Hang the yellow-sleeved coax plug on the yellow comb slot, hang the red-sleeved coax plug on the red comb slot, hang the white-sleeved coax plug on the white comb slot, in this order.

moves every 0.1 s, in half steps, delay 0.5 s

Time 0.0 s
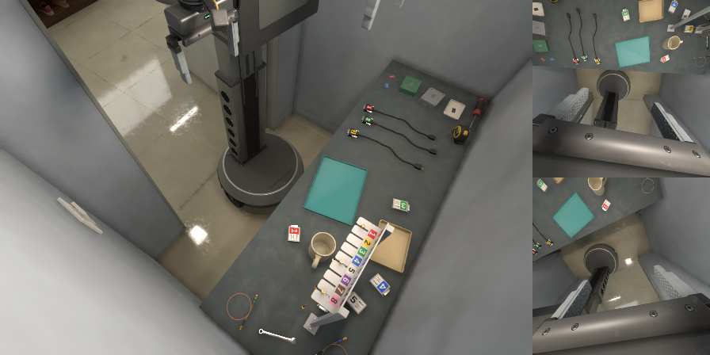C560 R472600373500600500427500431110e413531401 L566597412500600500427500431110e563522486

hold
B504500506
B515500521
R505500497 L504502499 B526501538
B533501547
R521504491 B531501544
B522501531
L494496507 B510500515
R476492514
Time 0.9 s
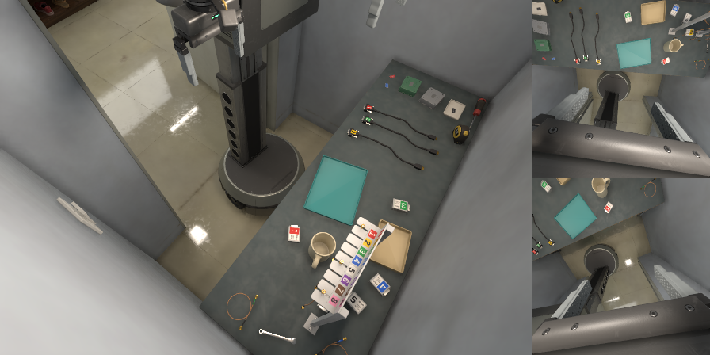C560 R478600371501600500430501429110e417531397 L570596414501600500430500428110e565522486

R467494516
hold
L500500498
hold
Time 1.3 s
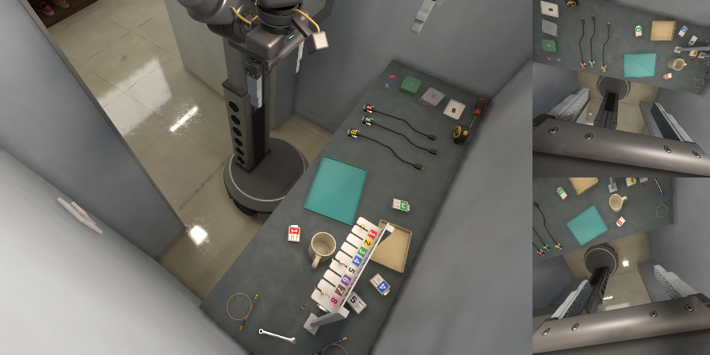C560 R506601360499600501439500421110e439531380 L593599413499600501439500421110e575522487

hold
hold
hold
hold
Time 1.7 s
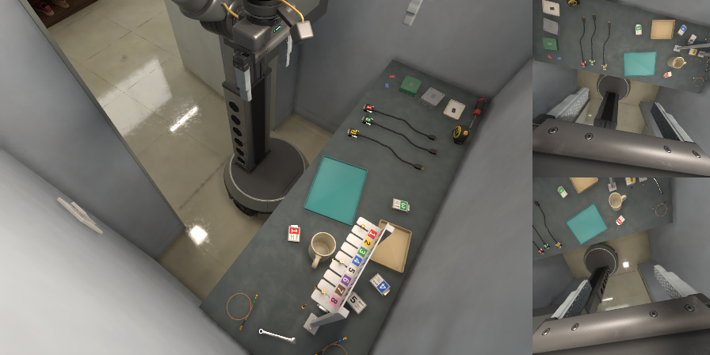C560 R499600363501600500438501421110e440531380 L587596416501600500438500421110e575522487

hold
R507510487499500498500
R518522471495500495500
R522538456492500490500
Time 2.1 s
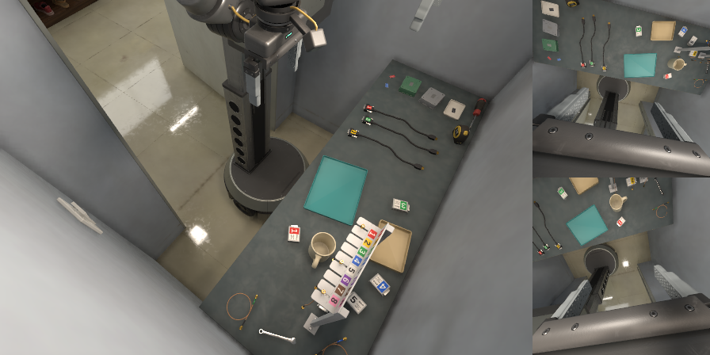C560 R504601361500600501439500421110e440531380 L591598414500600500439500421110e575522487

R523550444489498485500
R524562430484498482500
R529570417481498477500
R533576409481500477500
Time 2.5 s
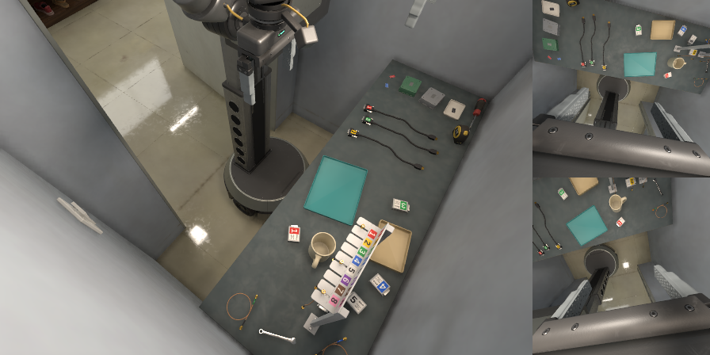C560 R502601361501600499438500421110e439531379 L589597415500600500438500421110e575522487

R538578408481500477500
R540576409479500476500
R537576410480498474500
R533572411480498474500
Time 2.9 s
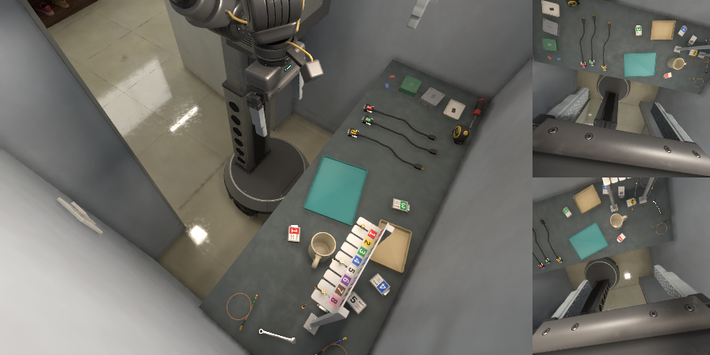C560 R508612348512599491439500420110e438539371 L590597414500600500439500421110e575522487

R530570415481500477500
R527562424483500479500
R524552436486500482500
R520536455489500487500
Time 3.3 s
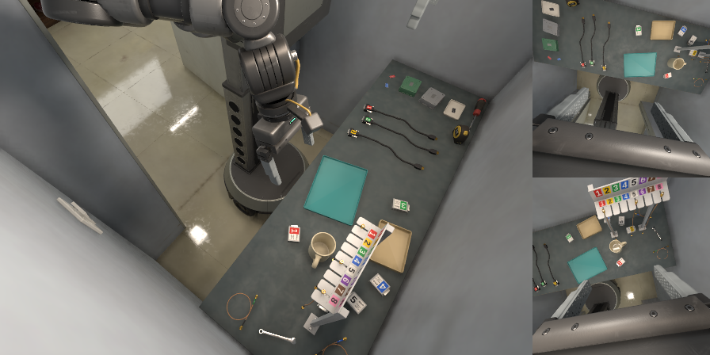C560 R515628330528594479440500420110e436553359 L590597414500600500439500421110e575522487

R513522472492500492500
R507510487
hold
R500498500
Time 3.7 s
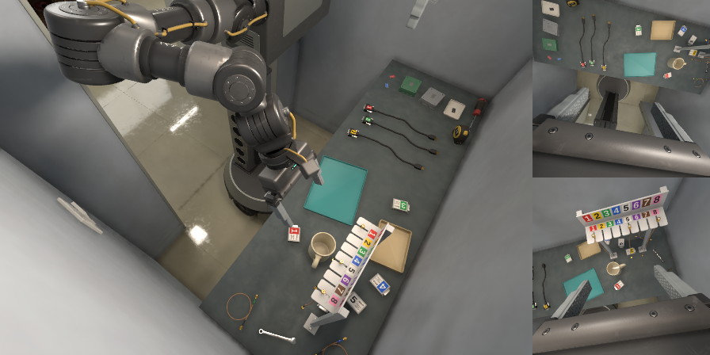C560 R521642314542586470441500420110e434570350 L589597414500600500439500421110e575522487

hold
hold
hold
hold
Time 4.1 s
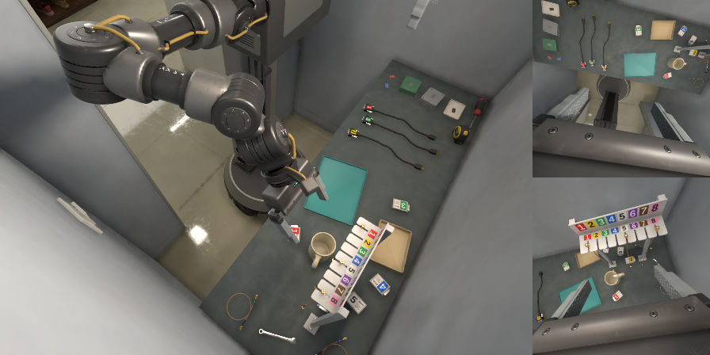C560 R524646308546582466441500420110e433576347 L590597414500600500439500421110e575522487

hold
R502500500
R502500500
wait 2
R510502502500500500460
R524506504501500502460
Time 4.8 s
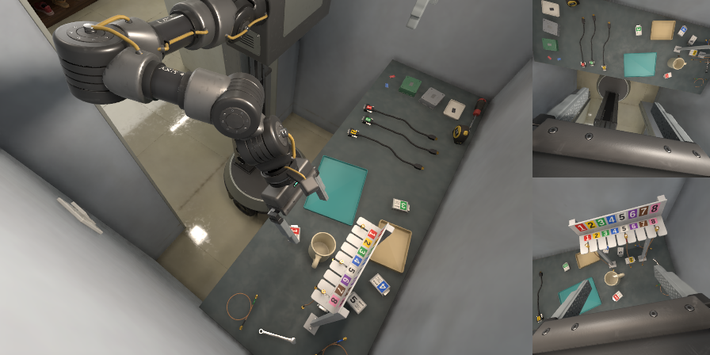C560 R524646308546582466441500420110e433577347 L590597414500600500439500421110e575522487

R544514505501500504460
R562520508503500505460
R578526510505498505460
R584528509505498505460
R580528510505500505460
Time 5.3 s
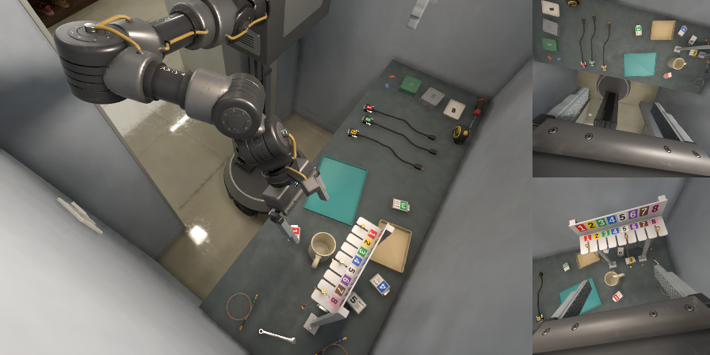C560 R524646308546582466441500420110e434576347 L590597414500600500439500421110e575522487

R566522508503500503469
R546514506
R526508504502500500500
R512504503
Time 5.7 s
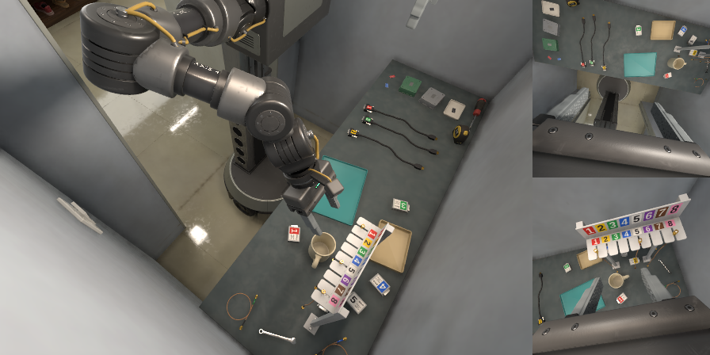C560 R536650310543584468441499420060e450567344 L590597414500600500439500421110e575522487

R504500501
hold
hold
hold
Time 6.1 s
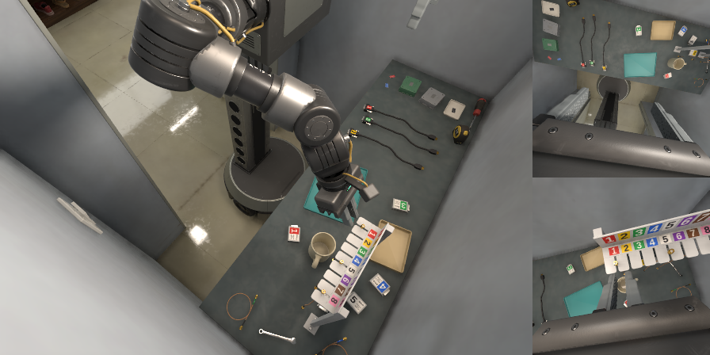C560 R549655311541586470441500419015e468564342 L590597414500600500439500421110e575522487

R507500496
R513502489
R521504483
R523506481
R523504483
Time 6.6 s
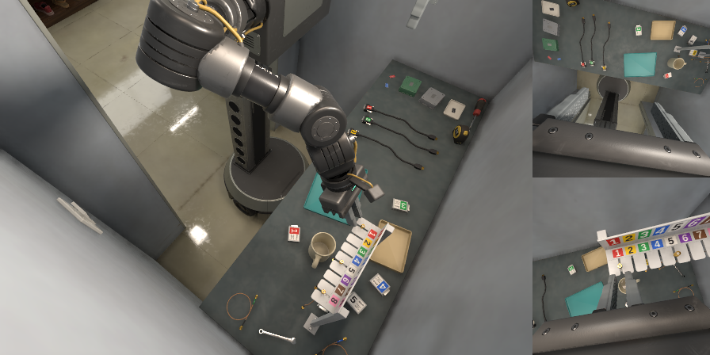C560 R551656311540587470441500419015e470564341 L590597414500600500439500421110e575522487

R516502487
R508500494
hold
hold
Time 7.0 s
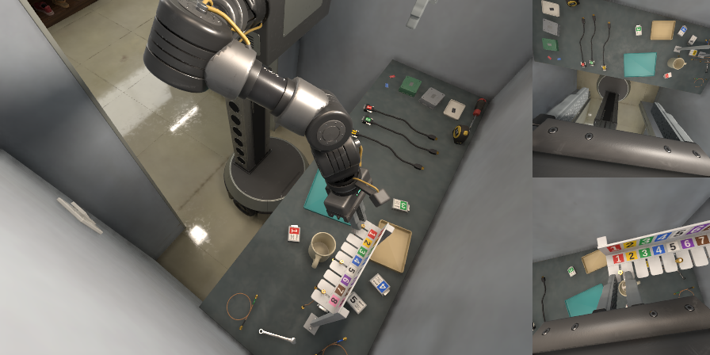C560 R554656309540587470441500419015e473564341 L590597414500600500439500421110e575522487

R500500502500500502485
R500500500
R500500500500500500500
hold
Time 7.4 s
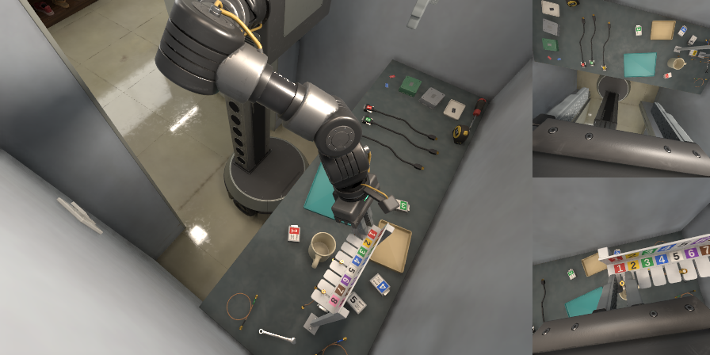C560 R557657307540587470441500419015e476565341 L590597414500600500439500421110e575522487

hold
hold
hold
hold
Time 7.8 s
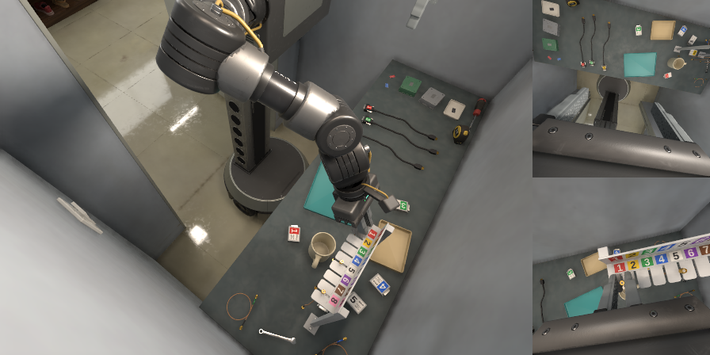C560 R557657307540587470441500419008e477565341 L590597414500600500439500421110e575522487

R497496503
R492494506
R484494513
R479498517
R475498518
R472500513
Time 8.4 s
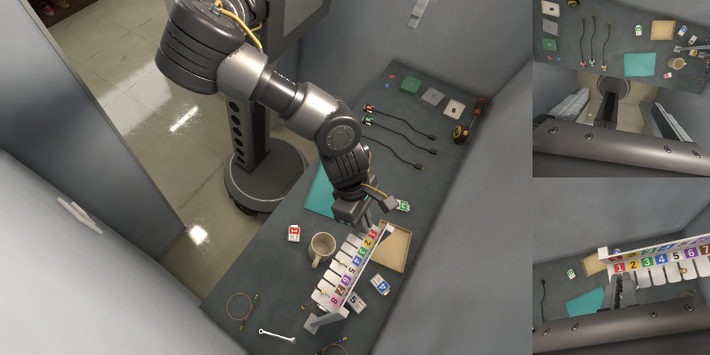C560 R557657307540587470441500419007e477565341 L590597414500600500439500421110e575522487

R472500497
R474500481
R483500477
R490500481500502500500
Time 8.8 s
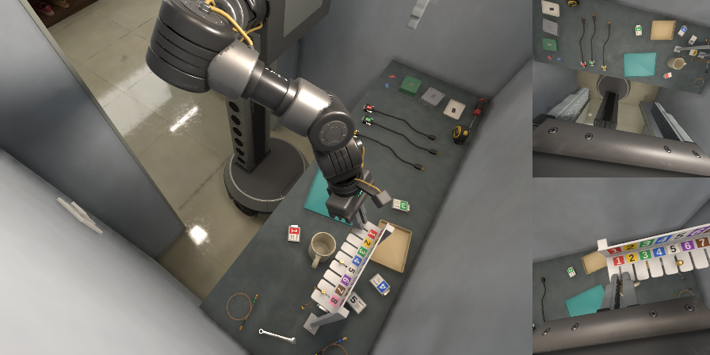C560 R553656309540587470441500419007e473564341 L590597414500600500439500421110e575522487

R496498491
hold
hold
hold
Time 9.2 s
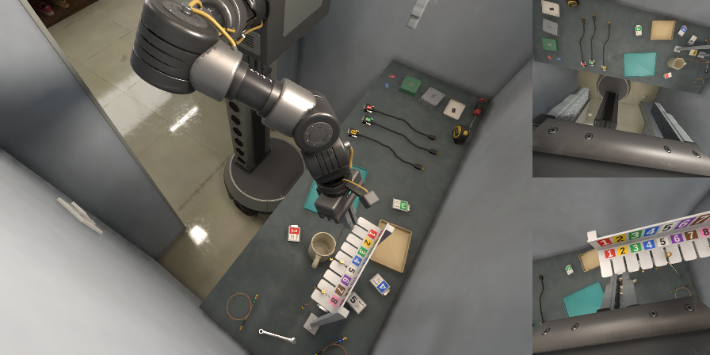C560 R548656308540587470441500419007e468565341 L590597414500600500439500421110e575522487

hold
hold
R500500500
hold
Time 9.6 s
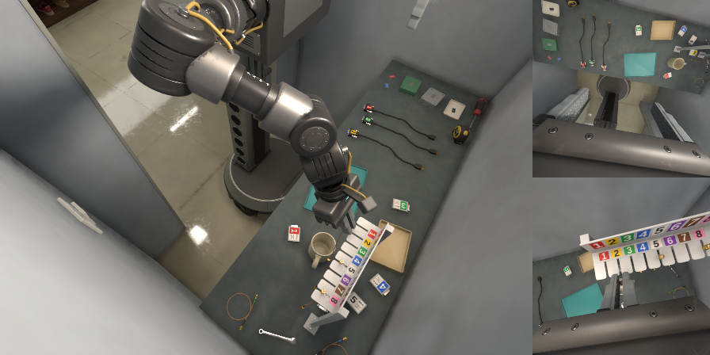C560 R547656306540587470440500420007e466566341 L590597414500600500439500421110e575522487

R502500500
R505500497
R510500492
R515500489500498500500
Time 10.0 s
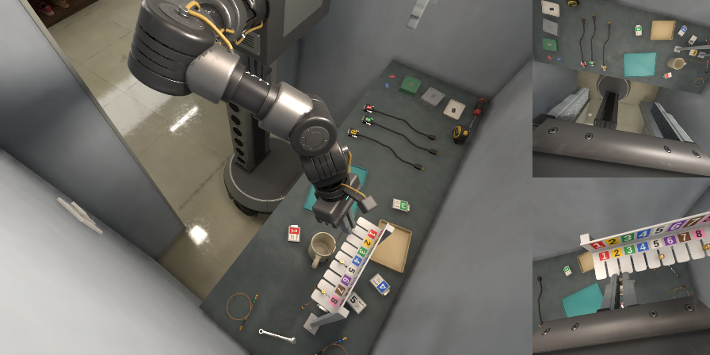C560 R547656306540587470440500420007e466566341 L590597414500600500439500421110e575522487

R518500488
R518500488
R516498487
R513498491
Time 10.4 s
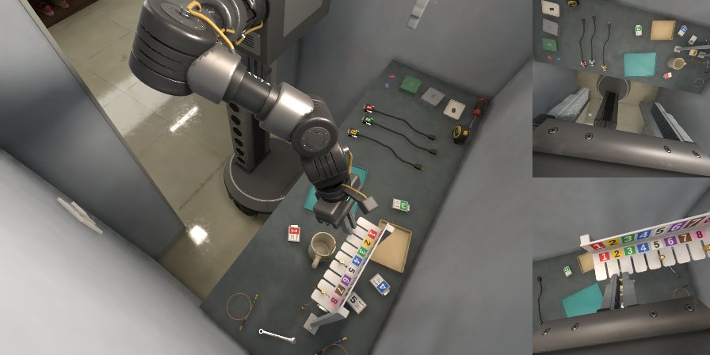C560 R548656306540587470440500420007e467566341 L590597414500600500439500421110e575522487

R510500492
R507504496
R505506497500500500514
R502504499500500500508
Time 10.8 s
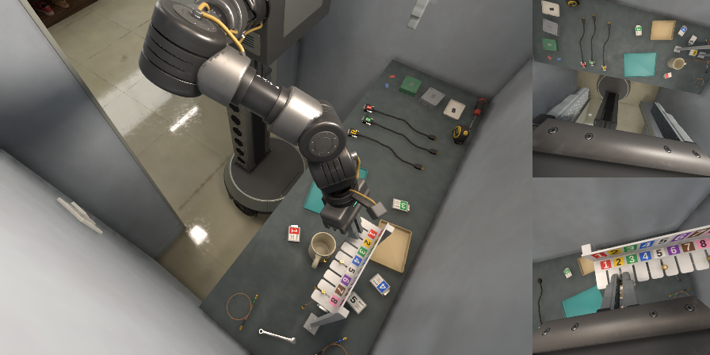C560 R551656303540587471441500419007e471566341 L590597414500600500439500421110e575522487

hold
hold
hold
hold
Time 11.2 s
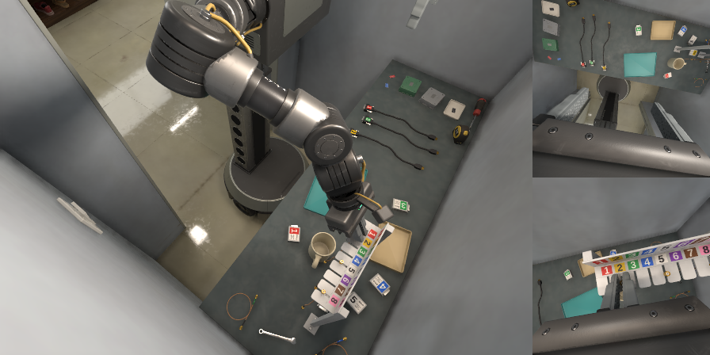C560 R553657302540587471441500419007e473566340 L590597414500600500439500421110e575522487

R490498508
R477496517
R466494520500502500500
R459494516
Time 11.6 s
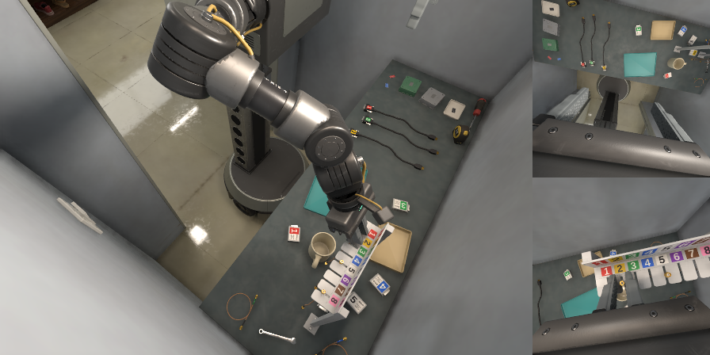C560 R553657302540587471441500419015e474566340 L590597414500600500439500421110e575522487

R457496491
R456498462
R455500441
R458500440
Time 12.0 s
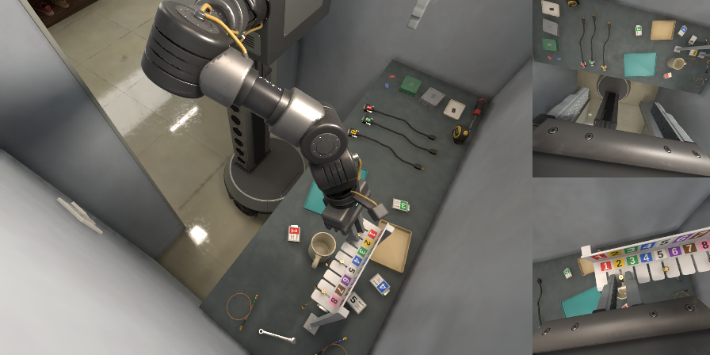C560 R550657304540587470441500419015e471566340 L590597414500600500439500421110e575522487

R469500453
R478498472
R491498487
hold
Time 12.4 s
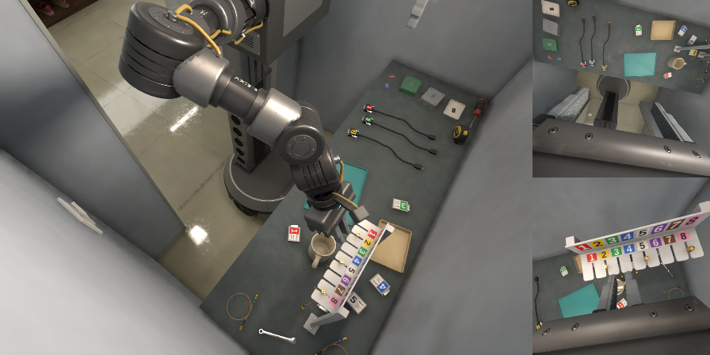C560 R542656300540587470440500420015e463567341 L590597415500600500439500421110e575522487

hold
hold
hold
R507502496
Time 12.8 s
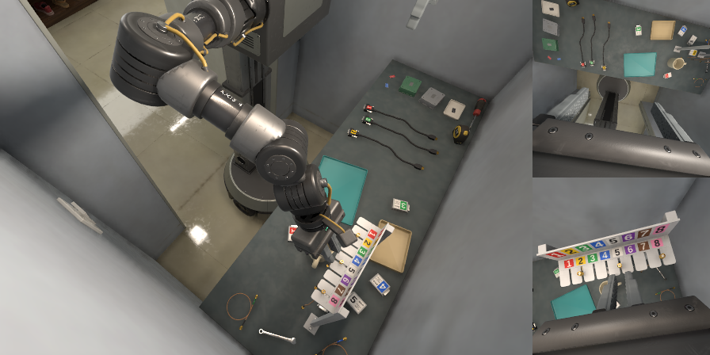C560 R536656291540587471440500420015e458570341 L590597414500600500439500421110e575522487

R515502491
R522502485
R527504482
R525504484
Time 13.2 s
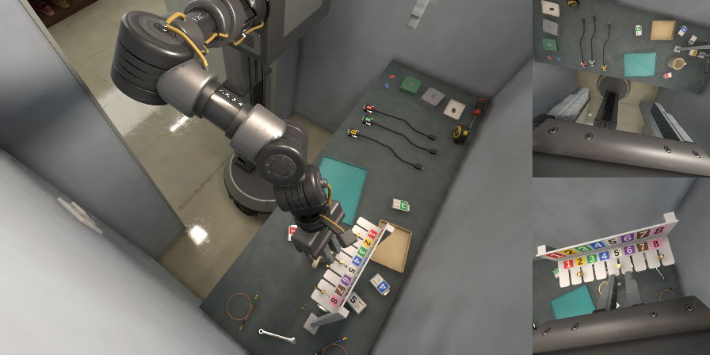C560 R536656291540587470440500420015e458570341 L590597414500600500439500421110e575522487

R518502488498500500500
hold
hold
hold
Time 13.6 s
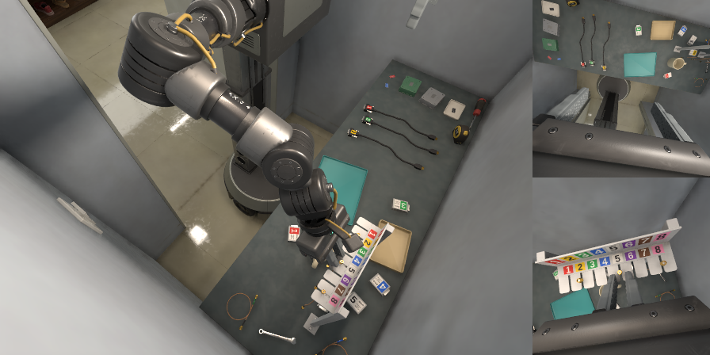C560 R539656289540587470440500420015e462570340 L590597414500600500439500421110e575522487

R500500500500500500485
hold
hold
hold
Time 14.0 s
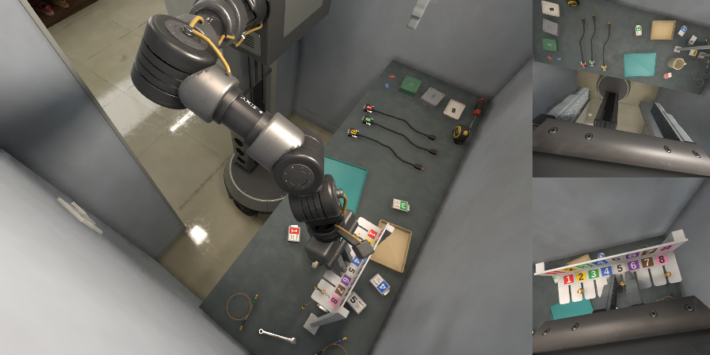C560 R542657287540587470440500420015e466570339 L590597414500600500439500421110e575522487

hold
hold
hold
hold
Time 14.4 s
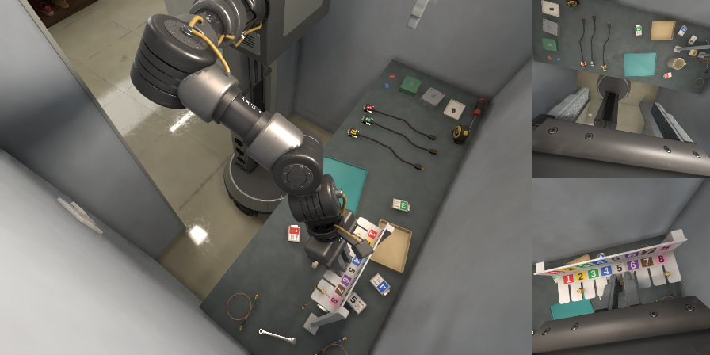C560 R542657287540586470440500420007e466570339 L590597414500600500439500421110e575522487

R497496503
R492494508502498500500
R486494513
R482496516
R476498521
R476500523
R489500528
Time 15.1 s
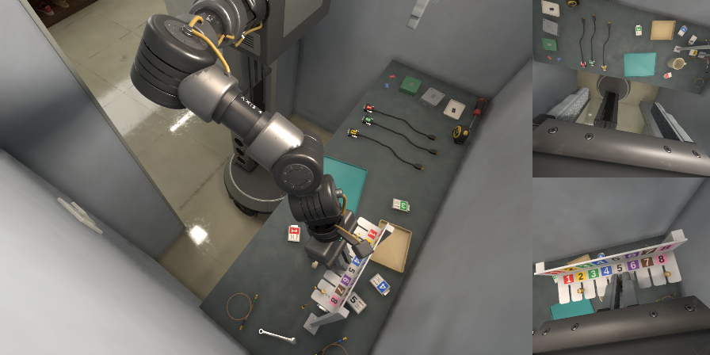C560 R542657287540587470440500420007e466570339 L590597414500600500439500421110e575522487

R508500535
R528498544
R539498549
R546500555
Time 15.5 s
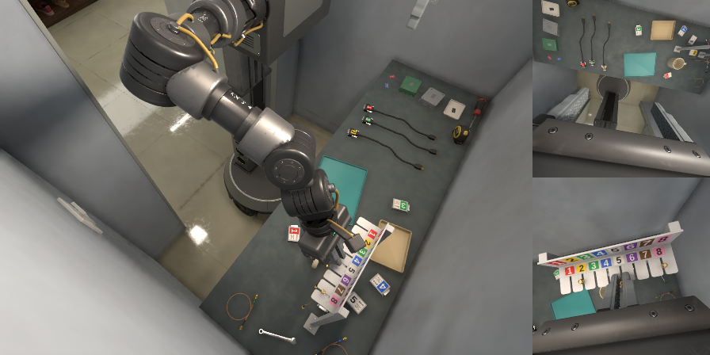C560 R538656290540587471441500419007e461570340 L590597414500600500439500421110e575522487

R546500555
R539500549
R531500541
R522498528500500498500
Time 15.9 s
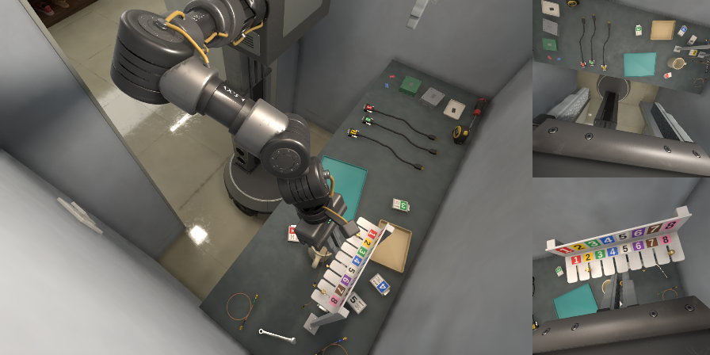C560 R539656296540587471441500419007e460569341 L589597414500600500439500421110e575522487

R514498518
R506500510
hold
hold
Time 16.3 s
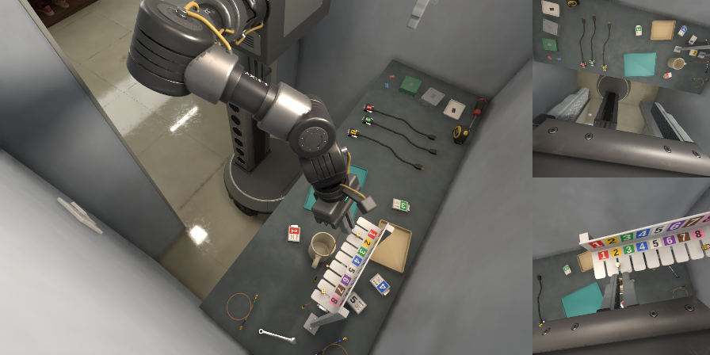C560 R547656307540587471441500419007e467566341 L590597414500600500439500421110e575522487

hold
hold
hold
R507500496
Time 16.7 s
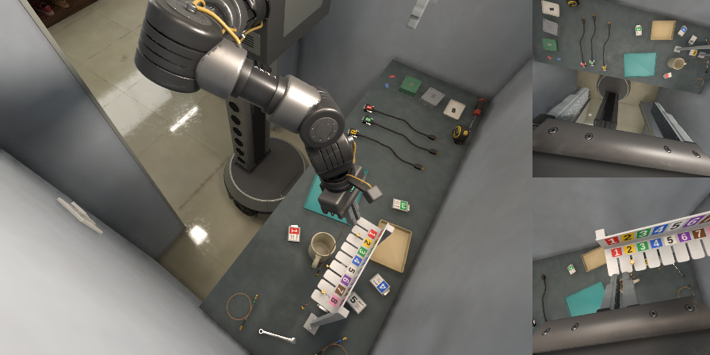C560 R551656311541587471441500419007e469564341 L590597414500600500439500421110e575522487

R512498493
R515498489498500501500
R518500488
R518500488
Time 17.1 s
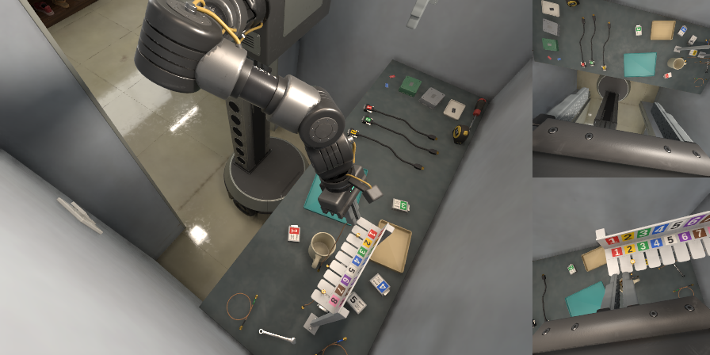C560 R550656311541587471441501419007e469564341 L590597414500600500439500421110e575522487

R516500487
R513500489
R513500491
R508502494
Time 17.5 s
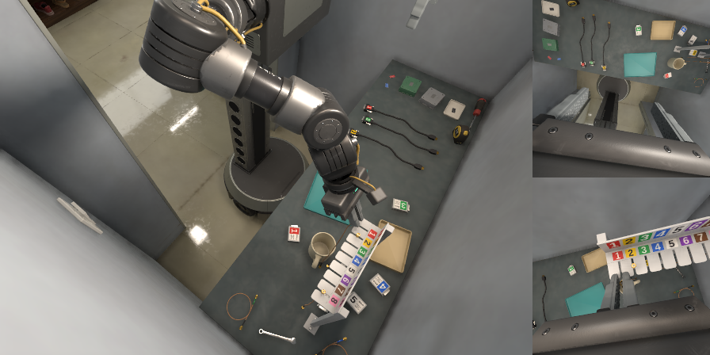C560 R552656310540587471441500419007e472564341 L590597414500600500439500421110e575522487

R505504497500500500514
R502504500500500500508
R502502500
hold
